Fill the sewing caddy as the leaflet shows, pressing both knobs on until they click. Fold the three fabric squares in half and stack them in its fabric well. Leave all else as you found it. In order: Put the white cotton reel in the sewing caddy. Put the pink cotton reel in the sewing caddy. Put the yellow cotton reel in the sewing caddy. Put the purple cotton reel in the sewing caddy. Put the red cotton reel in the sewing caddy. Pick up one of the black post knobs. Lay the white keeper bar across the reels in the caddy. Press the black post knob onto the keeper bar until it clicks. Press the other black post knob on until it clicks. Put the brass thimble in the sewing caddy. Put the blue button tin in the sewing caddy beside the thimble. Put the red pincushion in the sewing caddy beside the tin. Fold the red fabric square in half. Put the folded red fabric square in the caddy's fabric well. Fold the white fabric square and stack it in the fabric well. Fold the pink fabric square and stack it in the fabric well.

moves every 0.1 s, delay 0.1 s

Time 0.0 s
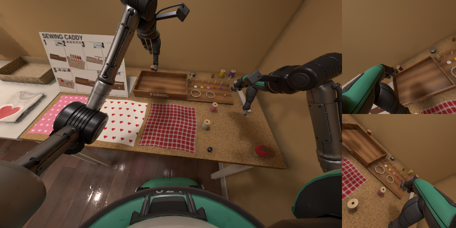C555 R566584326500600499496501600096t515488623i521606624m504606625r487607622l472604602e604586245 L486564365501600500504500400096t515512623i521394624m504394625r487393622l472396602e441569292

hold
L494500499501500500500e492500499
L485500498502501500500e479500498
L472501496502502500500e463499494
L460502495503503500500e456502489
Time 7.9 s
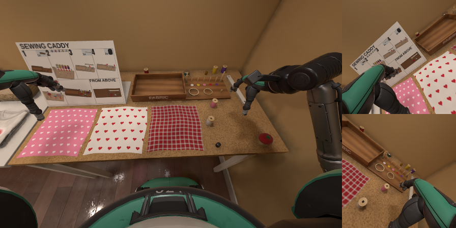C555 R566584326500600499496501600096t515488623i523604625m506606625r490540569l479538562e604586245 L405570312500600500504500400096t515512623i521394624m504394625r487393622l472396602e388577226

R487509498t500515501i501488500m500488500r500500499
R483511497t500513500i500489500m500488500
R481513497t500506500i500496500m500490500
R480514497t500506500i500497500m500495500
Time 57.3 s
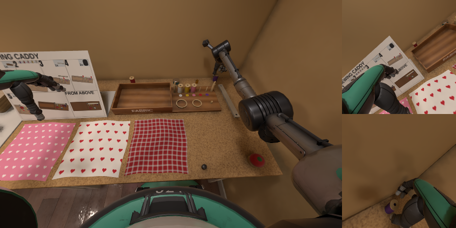C555 R573610405500599513579492561046t514516625i524577626m506577625r490540566l478539559e564564298 L405570312500600500504500400096t515512623i521394624m504394625r487393622l472396602e388577226

R501506500
R500506500
R500505500
R500505499
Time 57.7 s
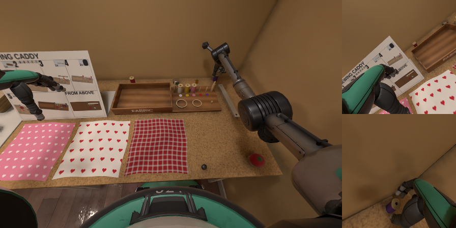C555 R573612405500599513579492561046t514516625i524577626m506577625r490540566l478539559e564565298 L405570312500600500504500400096t515512623i521394624m504394625r487393622l472396602e388577226

R500505500
R500506500
R500505500
R500505500
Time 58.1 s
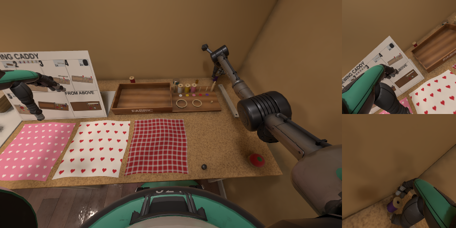C555 R573615405500599513579492561046t514516625i524577626m506577625r490540566l478539559e563565298 L405570312500600500504500400096t515512623i521394624m504394625r487393622l472396602e388577226

hold
hold
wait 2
Rt501504500i500496500m500497501
Rt501506500i500494500m500496501
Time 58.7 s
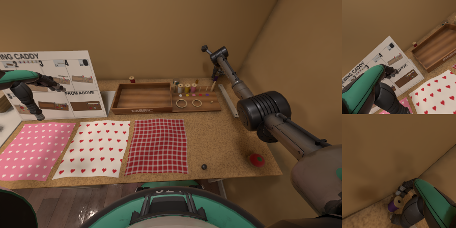C555 R573616405500599513579492561046t514516625i524577626m506577625r490540566l478539559e563565298 L405570312500600500504500400096t515512623i521394624m504394625r487393622l472396602e388577226

Ri500494500m500495500
Rt500505500i500494500m500494500
Rt500505500i500494500m500494500
Rt500505500i500494500m500495500
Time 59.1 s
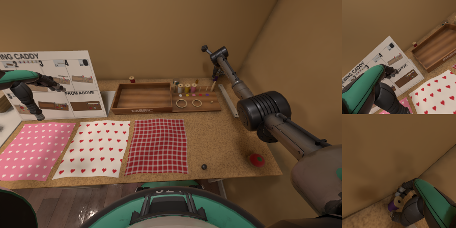C555 R573616405500599513579492561034t515522625i524570626m506571626r490540566l478539559e563565298 L405570312500600500504500400096t515512623i521394624m504394625r487393622l472396602e388577226

Rt500505500i500493500m500494500
Rt500505500i500493500m500494500
Rt500500499i500499499m500494499
Rt500504499i499496499m500499499
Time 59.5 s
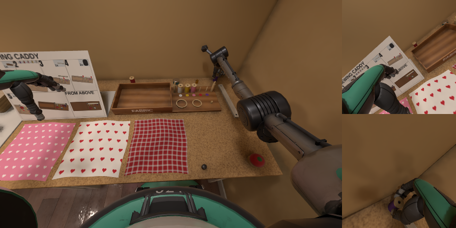C555 R573616405500599513579492561023t515526625i524564626m506564626r490540566l478539559e563565298 L405570312500600500504500400096t515512623i521394624m504394625r487393622l472396602e388577226

Rt501510497i499494498m500498498r500500499l501500499
Rt501516496i499492498m500496498r500500497l501500497
Rt501513497i499493498
R500498499r500500497
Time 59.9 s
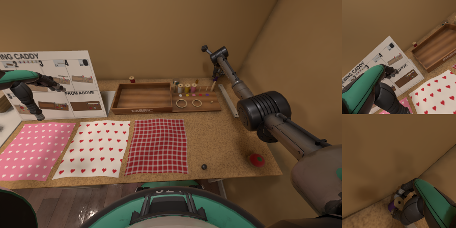C555 R573616405500599513579492561021t515527624i524563626m506564625r490540565l479539558e563565298 L405570312500600500504500400096t515512623i521394624m504394625r487393622l472396602e388577226

R500492498r500500497l500500498
R500485497500500501500t501512497l500500498
R499476495500499501500i499492498r500500497l501501498
R498470493500498500500r500500497l501501498
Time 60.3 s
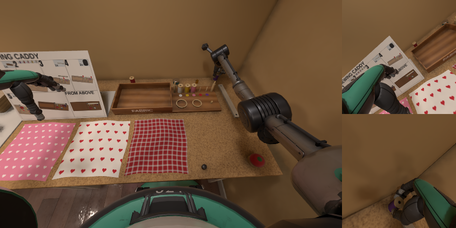C555 R573612405499599513579492561021t515527624i524563626m506563625r490540561l479540555e564566298 L405570312500600500504500400096t515512623i521394624m504394625r487393622l472396602e388577226

R495468491500496500500t501513497m500495498l500501498e513506494
R494470489500494500500t502515496i498492497m500494498r500501498l500500498
R493474488500493500500t502516496i498491497l500501498
R492480489499492500500r500501499
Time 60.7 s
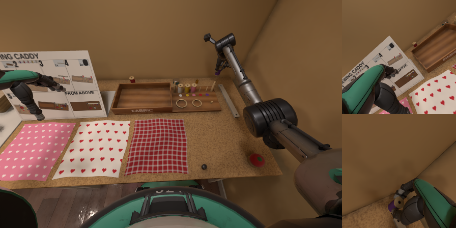C555 R571599401499599514576492565021t515527624i525563626m506563625r490540558l479541553e569569295 L405570312500600500504500400096t515512623i521394624m504394625r487393622l472396602e388577226

R491486489499489500500r499501499l500501499
R490492489500486500500
R490496489500484501500
R491498489500484501500r500502499
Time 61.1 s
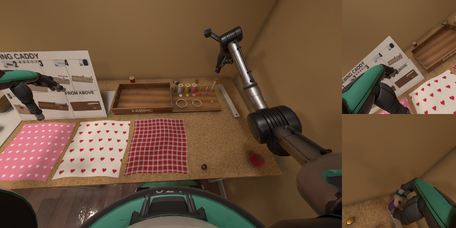C555 R567593396497599513564492576020t515528624i525562626m506563625r490541557l478542551e573573291 L405570312500600500504500400096t515512623i521394624m504394625r487393622l472396602e388577226

R490499488500484500500
R490499488500485500500
R490498489500485500500
R490498489500485500500
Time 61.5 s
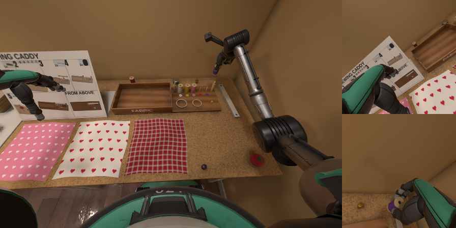C555 R563593391494599512545492589020t515528624i525562626m506563625r490543556l478542551e577577287 L405570312500600500504500400096t515512623i521394624m504394625r487393622l472396602e388577226

R490499489499484501500
R490499489499484501500
R490499489500485500500
R490499489500485500500
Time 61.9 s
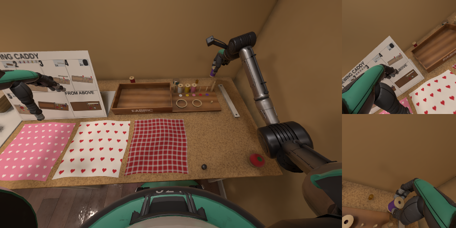C555 R558592386491599510523493597020t515528624i525562626m506563625r490543556l478542551e581579283 L405570312500600500504500400096t515512623i521394624m504394625r487393622l472396602e388577226

R490500489500484500500
R491502489500485501500
R494510489500490501500
R497518489500495500500
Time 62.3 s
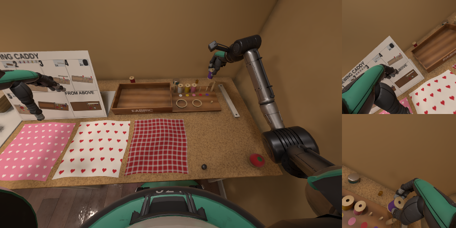C555 R554592382489599508500492600020t515528624i525562626m506563625r490543556l478542551e584581280 L405570312500600500504500400096t515512623i521394624m504394625r487393622l472396602e388577226

R499519491
R500515494
R500509497
hold
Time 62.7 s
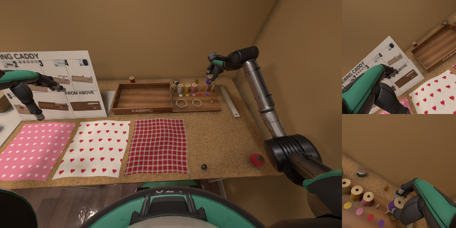C555 R553600378488599507496492600020t515528624i525562626m506563625r490543556l478542551e585584275 L405570312500600500504500400096t515512623i521394624m504394625r487393622l472396602e388577226

hold
hold
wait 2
R501502500
R501504499
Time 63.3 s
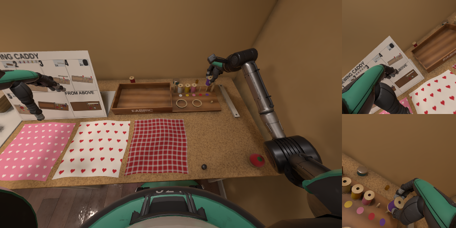C555 R553601378488599507496492600020t515528624i525562626m506563625r490543556l478542551e585584275 L405570312500600500504500400096t515512623i521394624m504394625r487393622l472396602e388577226

R501506499t503515496
R501505499
R501505500
R500505500
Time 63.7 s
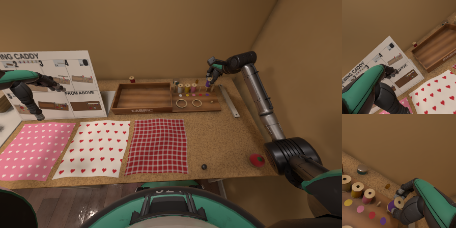C555 R553603377488599507496492600020t516527624i525563626m506563625r490543556l478542551e585585274 L405570312500600500504500400096t515512623i521394624m504394625r487393622l472396602e388577226

R500506500
R500506499
R500505500
R500505500
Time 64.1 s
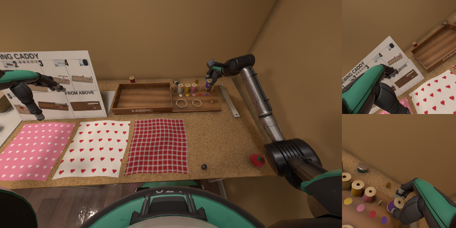C555 R553606377488599507496492600020t516527624i525563626m506563625r490543556l478542551e585586273 L405570312500600500504500400096t515512623i521394624m504394625r487393622l472396602e388577226

R499505500
R499506500
R500505500
R500505500
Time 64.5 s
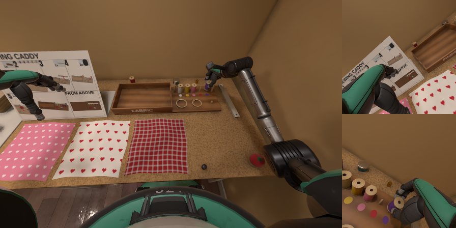C555 R553608377488599507496492600020t516527624i525563626m506563625r490543556l478542551e585586272 L405570312500600500504500400096t515512623i521394624m504394625r487393622l472396602e388577226

hold
hold
hold
Rt501511497i498493498m500496498
Rt500503500i499498500m500499500
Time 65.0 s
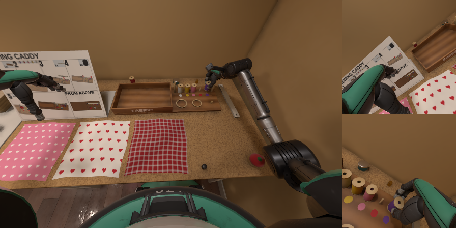C555 R553609377488599507496492600020t516527624i525563626m506563625r490543556l478542551e585587272 L405570312500600500504500400096t515512623i521394624m504394625r487393622l472396602e388577226

Rt500499500i500501500m500501500
Rt500499500i500501500m500502500
Rt500499500i500502500m500502500
Rt500498500i500502500m500503500
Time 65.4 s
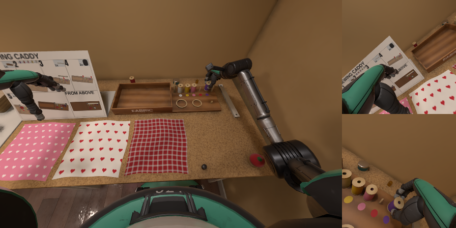C555 R553609377488599507496492600024t516525625i524564626m506565625r490543556l478542551e585587272 L405570312500600500504500400096t515512623i521394624m504394625r487393622l472396602e388577226

Rt500494500i500508500m500506500r500499502l500499501
Rt500491499i500511499m500510500r500497503l500498504
Rt500494499r500498506l500499503
Rt499497500r500499504l501499505
